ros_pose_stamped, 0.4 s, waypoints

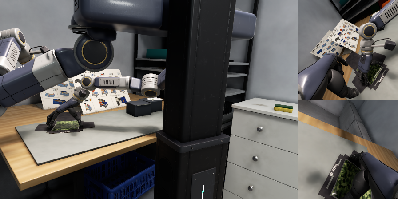R 497 250 24, -4 1 -100, 23 97 0, 96, tips 15 -25 116, 21 118 118, 4 119 118, -12 120 114, -27 113 96. L 469 327 221, 14 -10 -99, -80 57 -17, 50, tips 15 -2 125, 15 -92 126, 6 -44 74, -10 -41 66, -22 -39 59. Base. Camera -510 356 363, 86 -48 -20, -48 -88 4
right_pose: {position: {x: 0.4968, y: 0.2501, z: 0.0244}, orientation: {x: -0.116, y: -0.993, z: -0.004, w: 0.022}}
right_gripper: {position: 0.0960}
right_thumb: {thumb_x: 0.0154, thumb_y: -0.0246, thumb_z: 0.1159}
right_index: {index_x: 0.0206, index_y: 0.1181, index_z: 0.1184}
right_middle: {middle_x: 0.0039, middle_y: 0.1190, middle_z: 0.1178}
right_ring: {ring_x: -0.0125, ring_y: 0.1200, ring_z: 0.1137}
right_little: {little_x: -0.0273, little_y: 0.1129, little_z: 0.0959}
left_pose: {position: {x: 0.4689, y: 0.3274, z: 0.2207}, orientation: {x: -0.457, y: 0.885, z: -0.076, w: 0.041}}
left_gripper: {position: 0.0504}
left_thumb: {thumb_x: 0.0151, thumb_y: -0.0022, thumb_z: 0.1246}
left_index: {index_x: 0.0152, index_y: -0.0915, index_z: 0.1260}
left_middle: {middle_x: 0.0063, middle_y: -0.0437, middle_z: 0.0743}
left_ring: {ring_x: -0.0099, ring_y: -0.0406, ring_z: 0.0660}
left_little: {little_x: -0.0217, little_y: -0.0391, little_z: 0.0591}
base: {forward: 0.0000, left: 0.0000, turn_left: 0.000}

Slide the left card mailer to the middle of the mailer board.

right_pose: {position: {x: 0.4968, y: 0.2501, z: 0.0384}, orientation: {x: -0.116, y: -0.993, z: -0.004, w: 0.022}}
right_thumb: {thumb_x: 0.0154, thumb_y: -0.0247, thumb_z: 0.1160}
right_index: {index_x: 0.0208, index_y: 0.1219, index_z: 0.1146}
right_middle: {middle_x: 0.0040, middle_y: 0.1193, middle_z: 0.1174}
right_ring: {ring_x: -0.0124, ring_y: 0.1192, ring_z: 0.1141}
right_little: {little_x: -0.0279, little_y: 0.1157, little_z: 0.0933}
left_pose: {position: {x: 0.4687, y: 0.3273, z: 0.2208}, orientation: {x: -0.456, y: 0.886, z: -0.076, w: 0.042}}
left_gripper: {position: 0.0496}
left_thumb: {thumb_x: 0.0149, thumb_y: -0.0023, thumb_z: 0.1247}
left_index: {index_x: 0.0152, index_y: -0.0908, index_z: 0.1264}
left_middle: {middle_x: 0.0063, middle_y: -0.0437, middle_z: 0.0744}
left_ring: {ring_x: -0.0099, ring_y: -0.0406, ring_z: 0.0661}
left_little: {little_x: -0.0215, little_y: -0.0391, little_z: 0.0591}
base: {forward: 0.0000, left: 0.0005, turn_left: 0.000}
